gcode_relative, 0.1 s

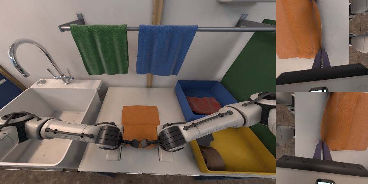R 297 -109 800, 17 0 -99, 98 -3 17, 6. L 302 90 800, 17 -1 -98, -98 3 -17, 5. Base. Head 0 45. Camera 151 0 1358, 71 0 -71, 0 -100 0

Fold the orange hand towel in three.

T1 G91 G1 X1.0 Y0.0 Z7.0 A0.0 B0.0 C0.0 S5.4
T2 G91 G1 X2.0 Y0.0 Z7.0 A0.0 B0.0 C0.0 S4.7
